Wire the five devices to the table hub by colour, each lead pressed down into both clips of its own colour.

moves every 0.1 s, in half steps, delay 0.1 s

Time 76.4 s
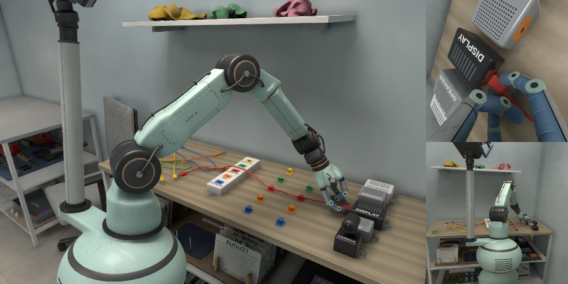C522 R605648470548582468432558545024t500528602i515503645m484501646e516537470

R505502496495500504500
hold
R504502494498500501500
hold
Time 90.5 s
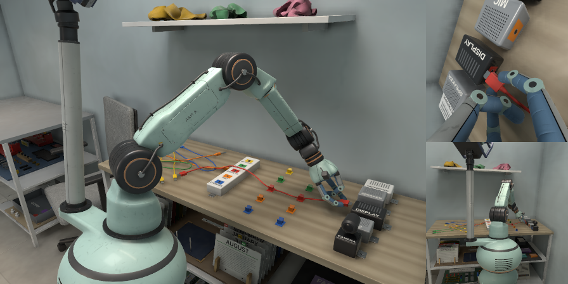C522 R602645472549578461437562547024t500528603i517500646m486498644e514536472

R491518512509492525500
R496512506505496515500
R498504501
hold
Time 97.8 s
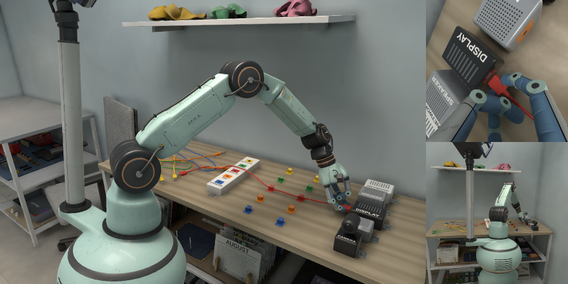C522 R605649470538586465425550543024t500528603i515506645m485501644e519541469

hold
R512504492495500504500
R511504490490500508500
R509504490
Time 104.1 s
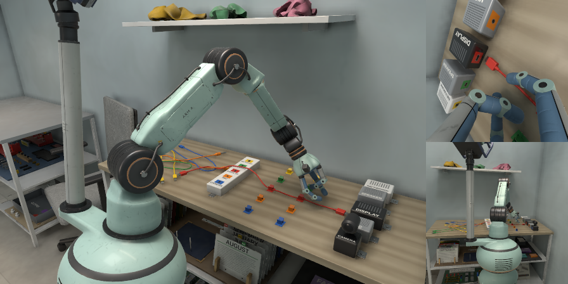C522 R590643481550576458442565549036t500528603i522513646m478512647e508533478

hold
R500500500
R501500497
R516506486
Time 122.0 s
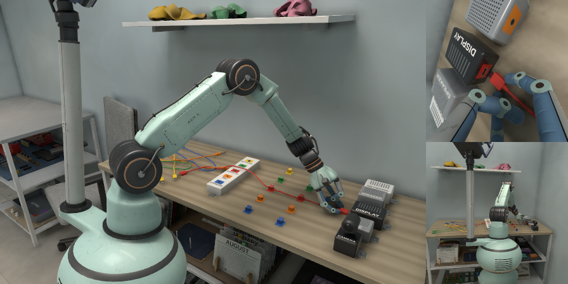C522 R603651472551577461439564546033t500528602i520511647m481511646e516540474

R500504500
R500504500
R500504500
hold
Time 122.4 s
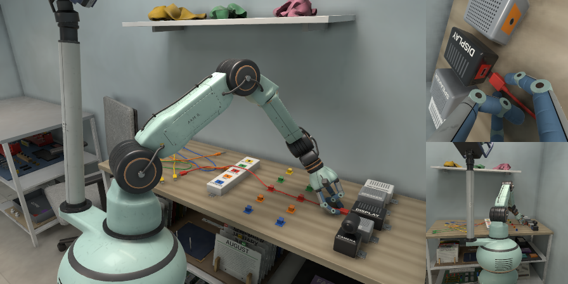C522 R603651472551577461439564546033t500528602i520511647m481511646e516540474

Ri500501500
Ri500502500m499500501
Ri500503500m499501501
Ri491497500m508495501
Ri487495500m511494501
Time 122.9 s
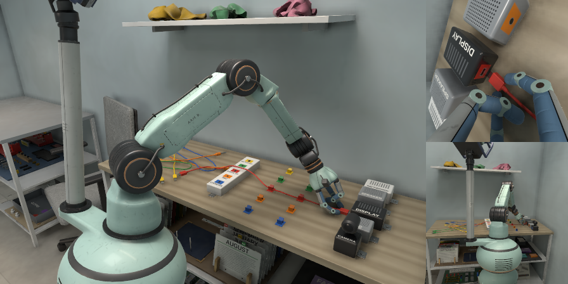C522 R603651472551577461439564546032t500528602i519511646m481511647e516541474

Ri488495499m511495500
Rm514495498
Rm519494494
Rm521494490
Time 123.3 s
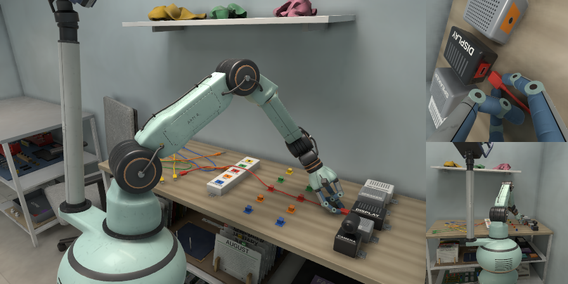C522 R603651473551577461439564546027t500528602i516508649m485507650e516540474

hold
hold
R502502495
Rm501502498
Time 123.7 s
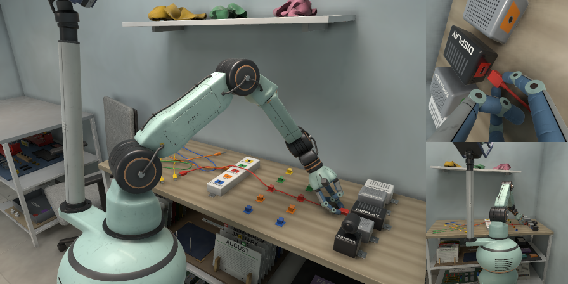C522 R603651473551577461439564546025t500528602i519508650m488505649e516540474

Rm498505498
Rm497507498
Rm502506496
Rm510502494
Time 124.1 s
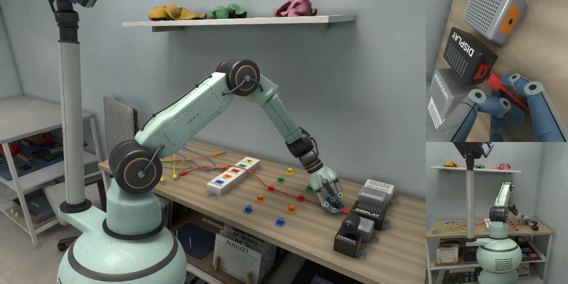C522 R603651472551577461439564546028t500528602i514508649m481510648e516540474

R498500501m513500494
R493496505
R492490507
R491486505m505499497
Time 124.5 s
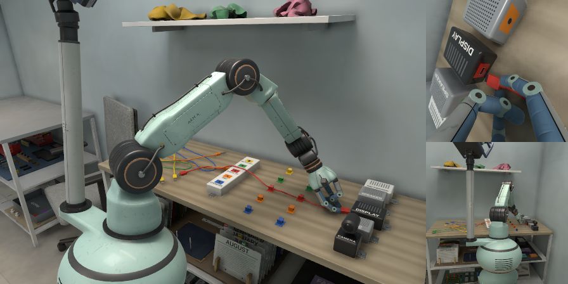C522 R602651473551577461439564546023t500528602i511506648m489512643e516540474

R491484505i497501499
R491484505i498500500m503500498
R492490503i499499500
R496496501
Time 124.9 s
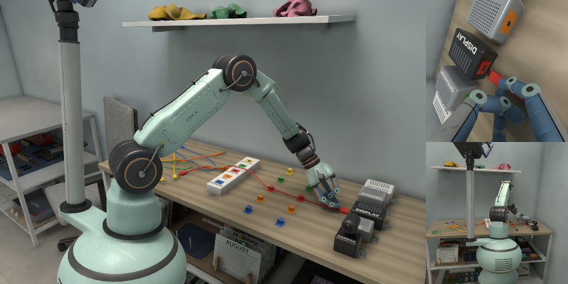C522 R600647474551577461439564546018t500528602i507506646m493511641e514537474

hold
R500500500i505501500m500495502
Ri512505500m486500506
Ri512506500m486501506
hold
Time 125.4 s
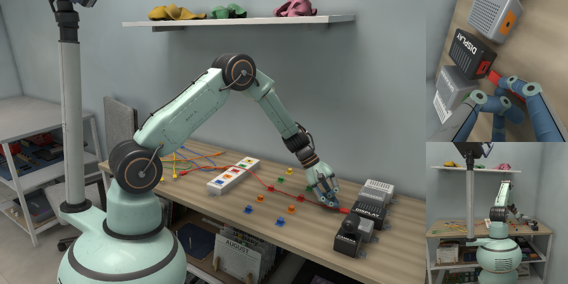C522 R600647474551577461439564546020t500528602i511507646m491509643e513537474

hold
hold
hold
hold
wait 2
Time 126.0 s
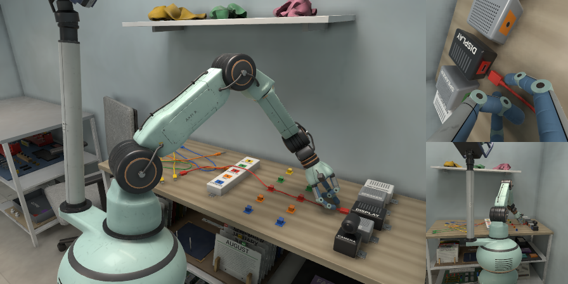C522 R600647474551577461439564546033t500528602i519511646m480511647e513537474

R515502495500492500500
R528506488500486500500
R526510489500486500500
R518512491500490500500
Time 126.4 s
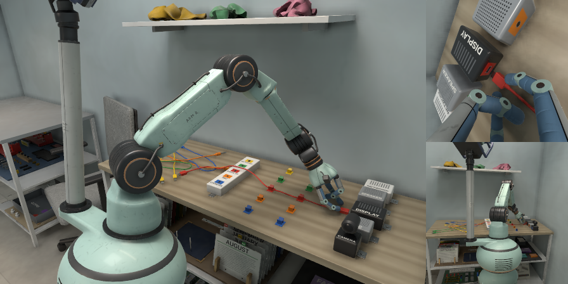C522 R604648472553577464436564542033t500528602i519511646m480511647e515537473

R509516497500494500500
R502516499
R500508500
hold
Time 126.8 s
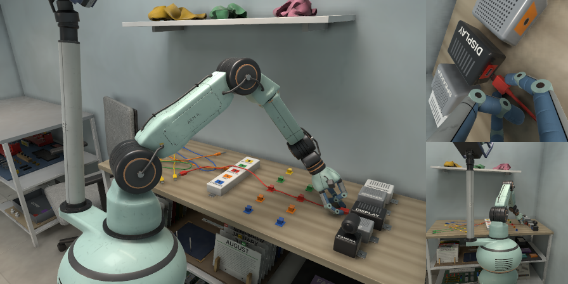C522 R605651472555577467434564540033t500528602i519511646m480511647e517539472

hold
Ri492495500m508496500
hold
hold
Ri490495499m510495498
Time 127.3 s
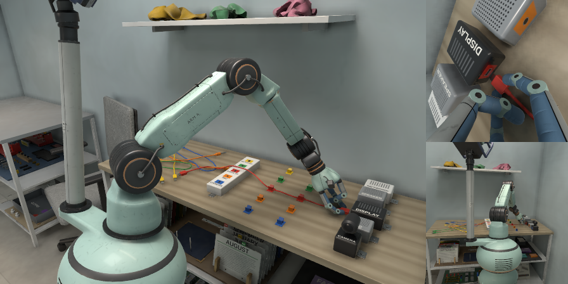C522 R605651472555577467434564540028t500528602i516509648m483509648e517540472

Ri486494497m515494496
Ri483493494
Ri481492490
R503502497i481494489
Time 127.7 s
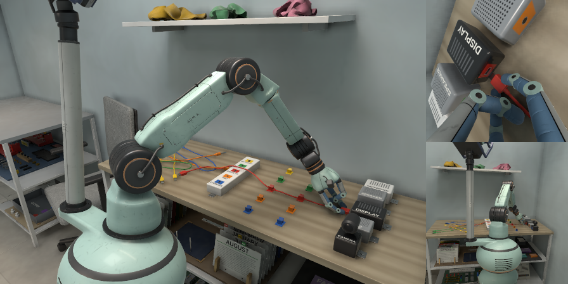C522 R605651472555577467434564540026t500528602i515507649m483507650e517539472

Ri482496490
hold
hold
hold
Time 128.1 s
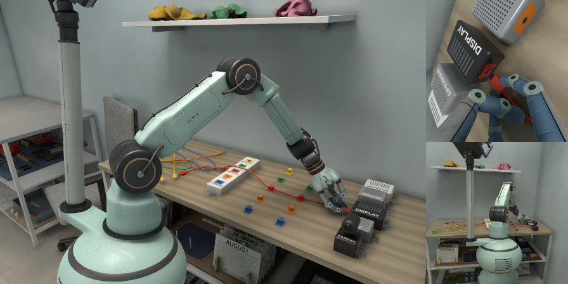C522 R605651472555577467434564540026t500528602i512506647m481506650e517539472

R494500500499506498500
R484500503499512498500
R479500507500514500500
R479500507500512500500
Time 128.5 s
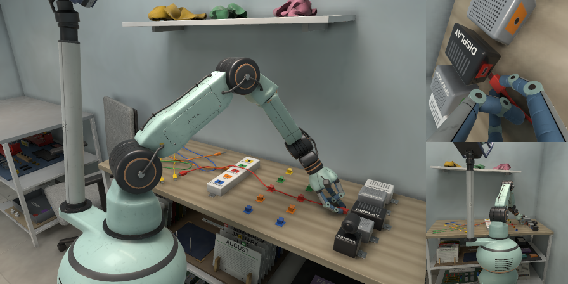C522 R603651472553576464437564543025t500528602i512506647m481505650e516539473

R487500505500508500500
hold
hold
hold
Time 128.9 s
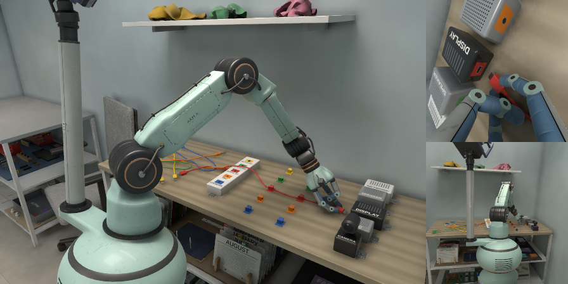C522 R600651473551576461439564546025t500528602i512505647m481505650e515539475

Ri509505500m502506497
Ri510506498m495516498
Ri510506498m497518497
Ri510506499m496517497
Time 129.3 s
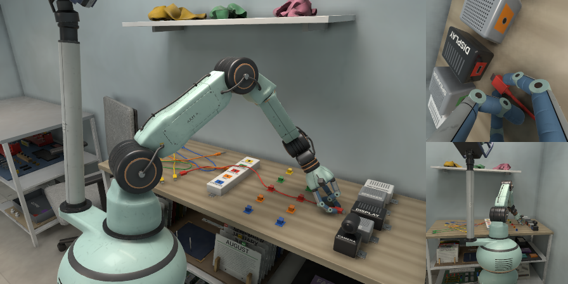C522 R601651473551576461439564546032t500528602i519510646m481512647e515539475

Ri502501501m495513496
Ri498499502m495507499
Ri495497501m494500502
Rm498490504
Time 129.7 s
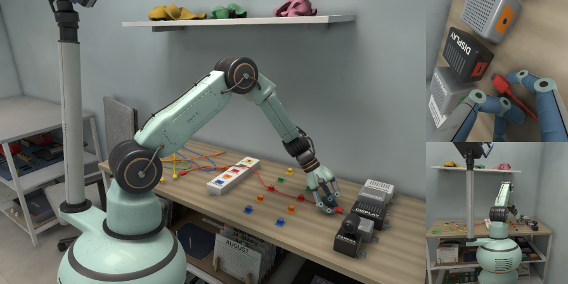C522 R600651473552576461439564546039t500528602i523512647m480519643e515539475

Ri498499500m503482502
Rm503481501
Rm504495501
Ri499501500m502506501
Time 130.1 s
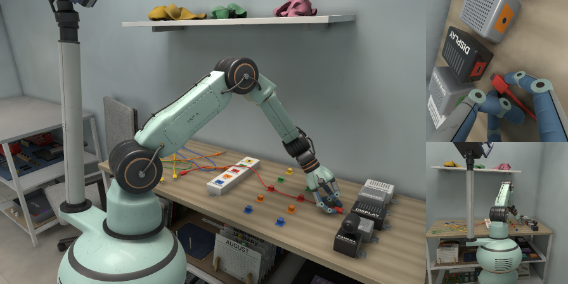C522 R600651473551577461439564546032t500528602i520510647m479501646e515539475

R500498500500502500500m501510500
R499496503500512500500m499507500
R497492503500522500500
R499492503500528500500
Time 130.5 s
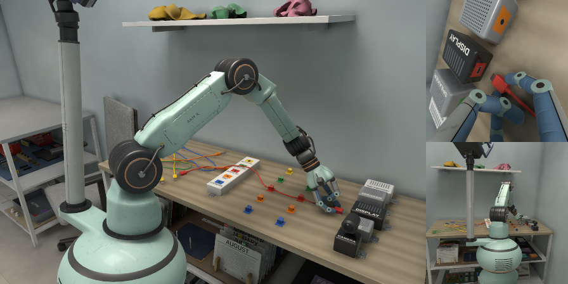C522 R600651473549577458442564550033t500528602i520511647m481510647e515540475

R498496501500530500500
R498504501500528500500
R501506502500524500500
R501504502500514500500
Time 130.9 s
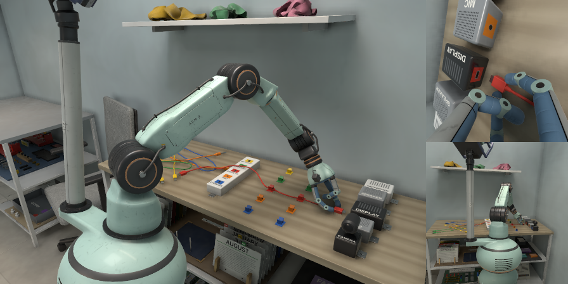C522 R599650473539577449454564561033t500528602i520511647m480511647e517544477

hold
hold
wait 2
R500502500
hold
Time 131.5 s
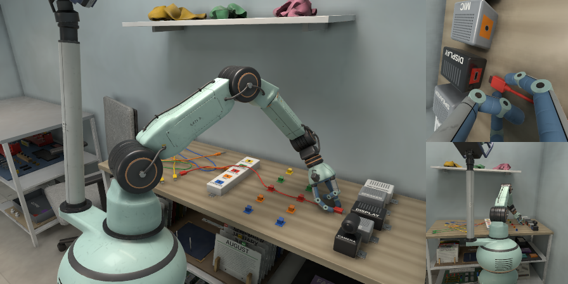C522 R599650474537577447456564563033t500528602i520511647m480511647e518546478

R499504498
hold
R500502500
hold
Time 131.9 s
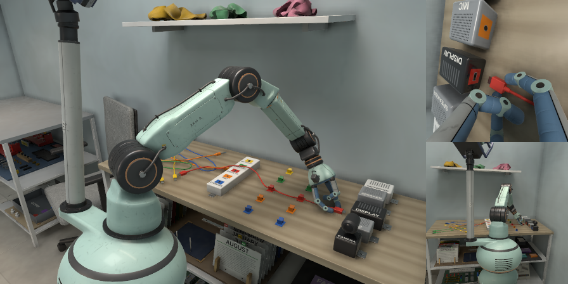C522 R599651473537577447456564563033t500528602i520511647m480511647e518546478

hold
Ri491495500m509495500
Ri486492497m515492497
Ri485492496m515492496
Ri482492494m518492493
Ri481495493m519494492
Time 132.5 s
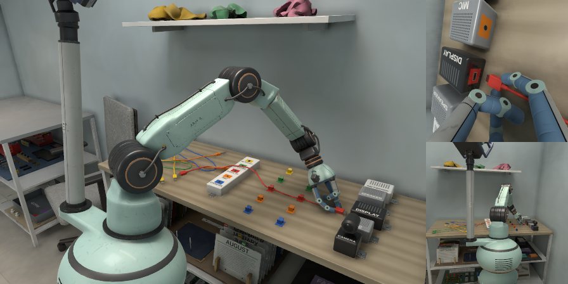C522 R599651473537577447456564563026t500528602i516506648m484506648e518546478

Rm519496492
Ri487500495m513499495
hold
hold
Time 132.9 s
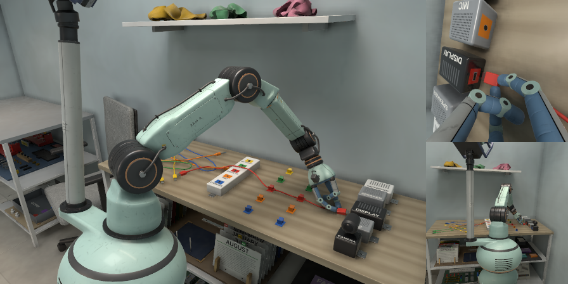C522 R599651473537577447456564563019t500528602i512503647m489503647e518546478

hold
hold
Ri512507500m489506499
Ri510506499m490506499
Ri511506499m489506499
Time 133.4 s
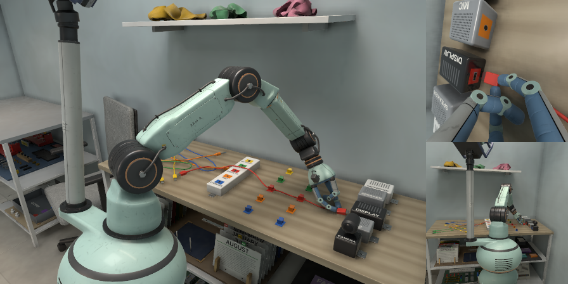C522 R599651473537577447456564563020t500528602i513503647m489504646e518546478

Ri506504500m492505501
Ri501503501m498503501
Ri498502501m501502501
Ri497501500
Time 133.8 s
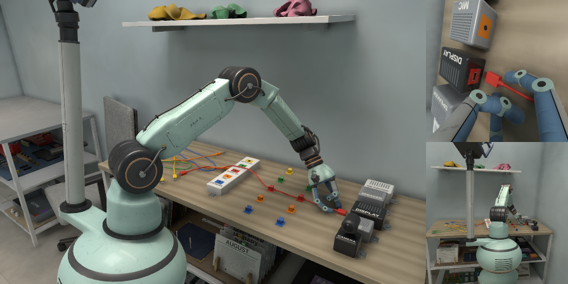C522 R599651473537577447456564563036t500528602i523510647m478510646e518546478

Ri496501499m502500500
Ri496501499
Ri499500500
hold
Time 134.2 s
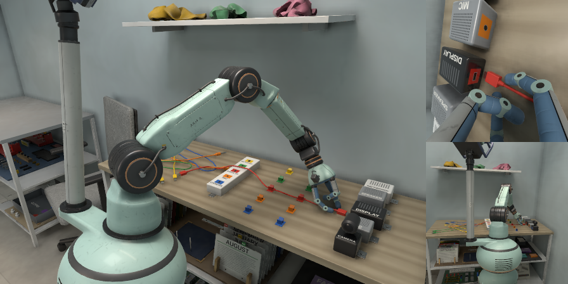C522 R599651473537577447456564563033t500528602i518512646m480511647e518546478

Ri501500500
R500498500500498500500i501500500
R500492500500492500500
R499484498500484500500
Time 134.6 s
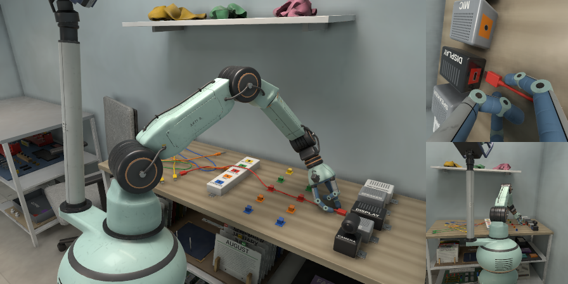C522 R599651474538577448455564562033t500528602i519511646m480511646e518546478

R499482498500476500500
R499484498500472500500
R499488498500468500500
R497490499500470500500
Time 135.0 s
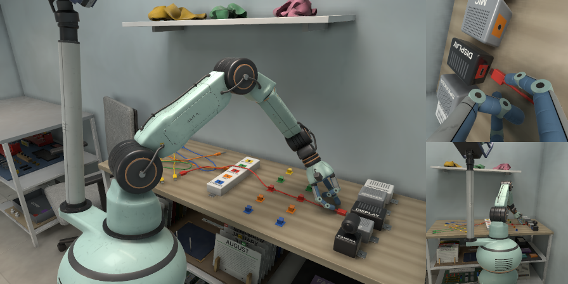C522 R600647473547576456445564553033t500528602i519511646m480511646e515540476

R498494501500482500500
hold
hold
R500500500
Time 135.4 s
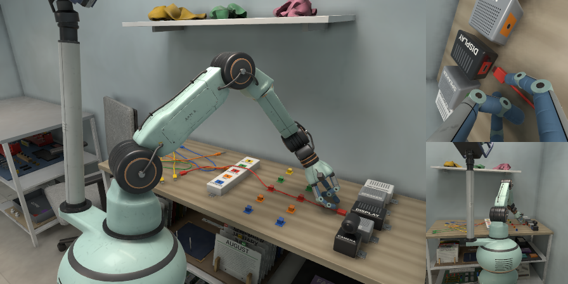C522 R600646474552576462439564546033t500528602i519511646m480511646e513536474

R501500497
R507508491500502500500
R514514485
R512516485500502500500
R506516492
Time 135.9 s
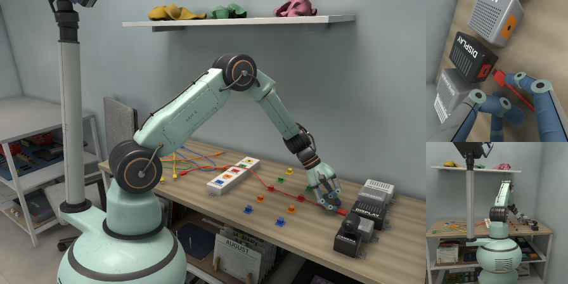C522 R601648472551576461439564547033t500528602i519511646m480511646e514537473

R501516497
R502514499
R500508500
hold
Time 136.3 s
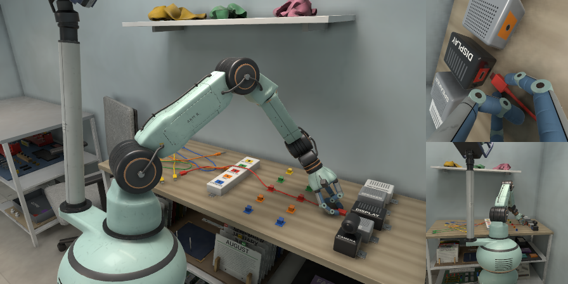C522 R602651471551576461440564547033t500528602i519511646m480511646e516540473

hold
Ri501502501m500501500
Ri501501501m510495501
Ri489494501m513494500
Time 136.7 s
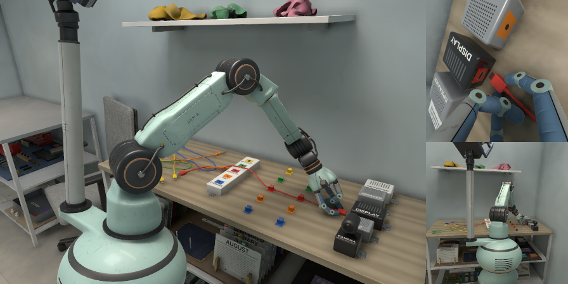C522 R602651471551576461440564547033t500528602i519511646m480511646e516540474

Ri487493498m514493497
Rm518491492
Ri489497496m519493491
Ri488499496m518495492
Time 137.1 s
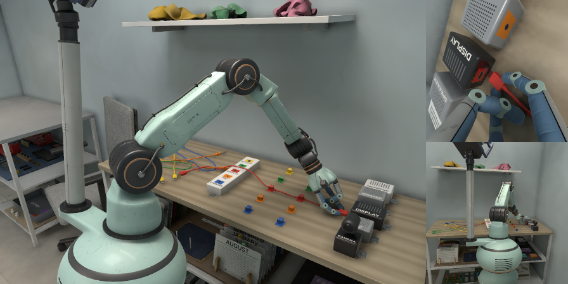C522 R602651471551576461440564547026t500528602i518506649m486504648e516540474

Rm515499494
Ri486498495m513501495
Ri485497495m513502496
hold
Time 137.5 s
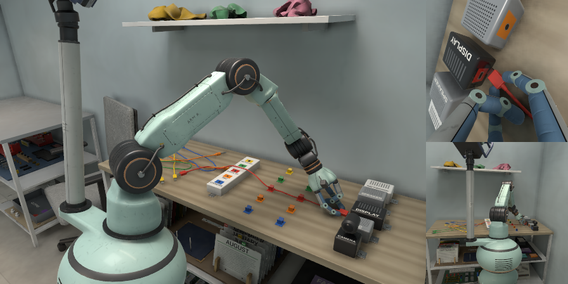C522 R602651471551576461440564547025t500528602i520507649m488501647e516540474

hold
R494492508
R488484515
R487482517500498500500
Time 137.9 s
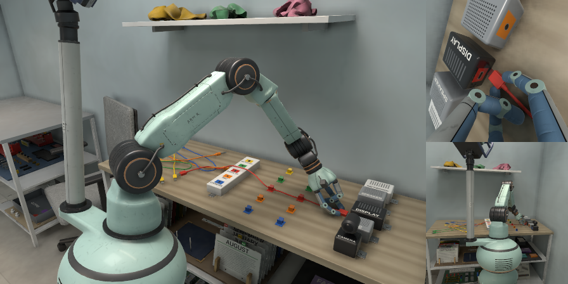C522 R601651471551576461440564547025t500528602i519507650m488503648e516539474

R488484515
R493490509
hold
hold
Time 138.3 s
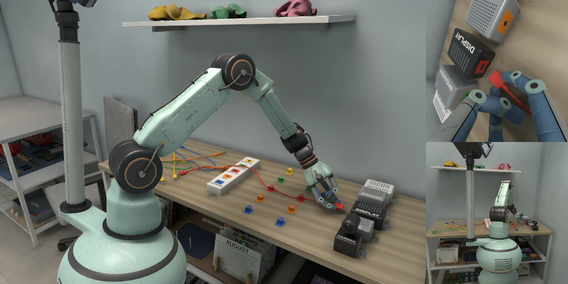C522 R599648474551576461439564546025t500528602i519507650m488503648e513537475

hold
Ri491499497m509499496
Ri480493490m515495490
hold
Ri481493491m515498492
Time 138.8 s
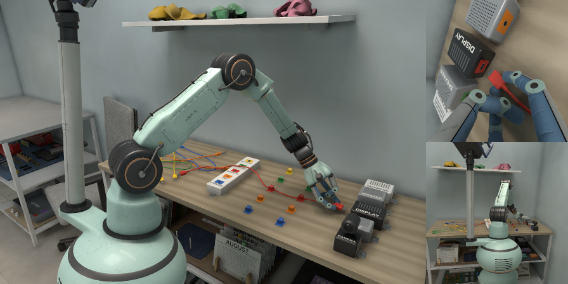C522 R599647474551576461439564546025t500528602i519506649m488501647e513536475

Ri482495492m515502494
Rm514503495
Ri482495492
hold
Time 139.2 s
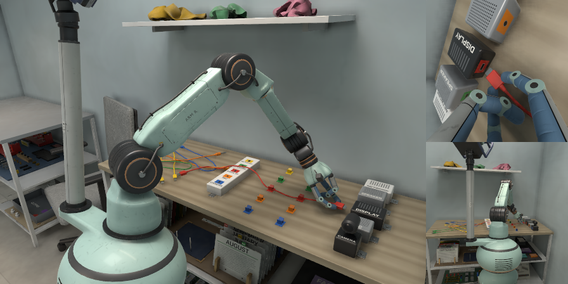C522 R599648474551576461439564546024t500528602i518505648m487499646e513536475

hold
Ri481495491m518498489
Ri480494490m519497489
Rm518498490
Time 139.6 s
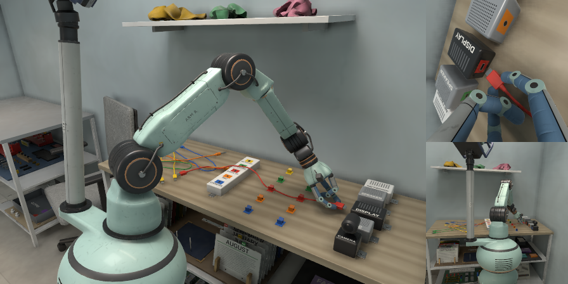C522 R599647474551576461439564546024t500528602i518505648m487499646e513536475

Rm518500491
hold
hold
hold
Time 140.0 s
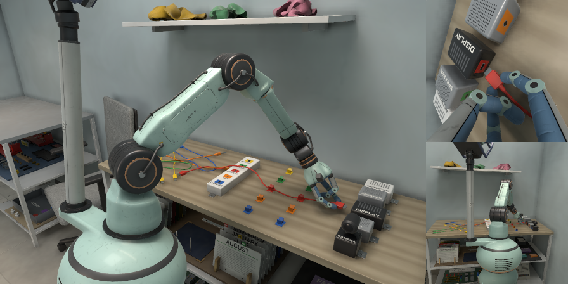C522 R599648474551576461439564546024t500528602i518504648m487498645e513536475

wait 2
Rm519499489
Ri479494489m520498488
hold
Rm520500490
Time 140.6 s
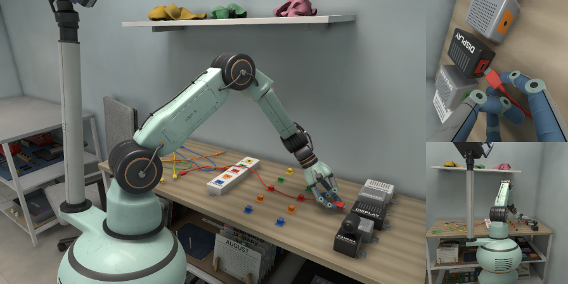C522 R599648474551576461439564546024t500528602i518504647m487496644e513536475

hold
Rm520502490
hold
hold
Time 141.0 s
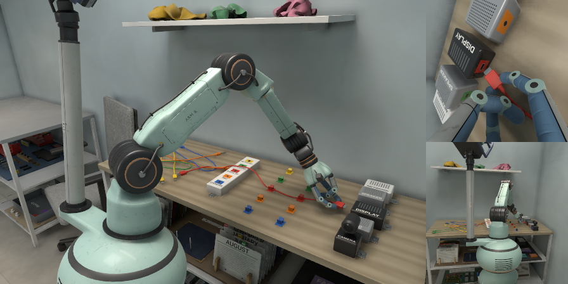C522 R599647474551576461439564546024t500528602i517504647m487496644e513536475

hold
Ri483497494m519501490
Ri478494489m521499488
Ri478493488
Rm520500489
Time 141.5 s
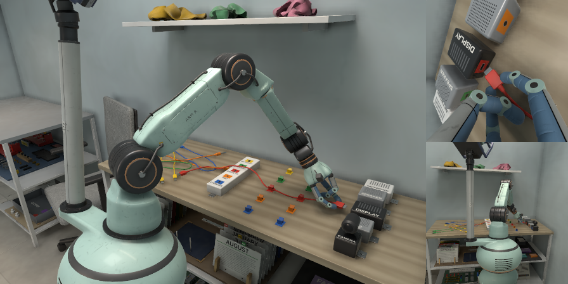C522 R599647474551576461439564546024t500528602i518504648m487495643e513536475

Rm521501489
hold
hold
hold
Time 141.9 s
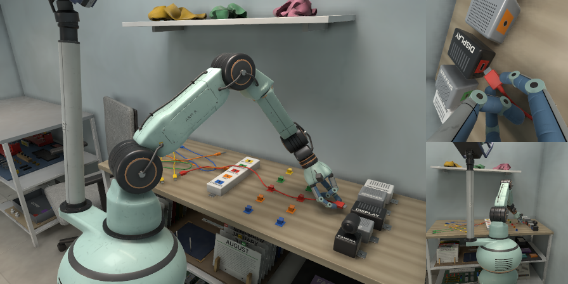C522 R599647474551576461439564546024t500528602i517503647m487495643e513536475

hold
Ri480495490m521501488
Ri478494488
hold
hold
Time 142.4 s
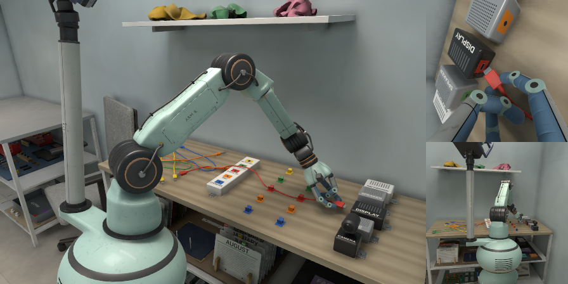C522 R599647474551576461439564546024t500528602i517503647m487494643e513536475

Ri479494489m522501488
hold
hold
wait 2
Ri493505500m500503498
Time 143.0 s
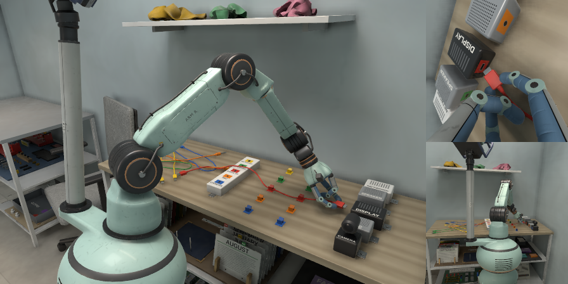C522 R599647474551576461439564546024t500528602i517503646m487494642e513536475

Ri488508500m490506499
Ri484509498m490506498
Ri484504496m490506498
Ri489498495m496504499
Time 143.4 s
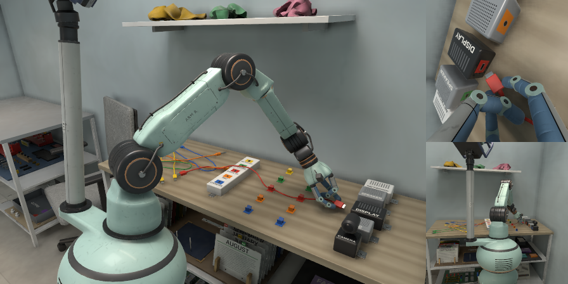C522 R599647474551576461439564546028t500528602i509512648m478499641e513536475

Ri497490496m505500501
hold
hold
hold
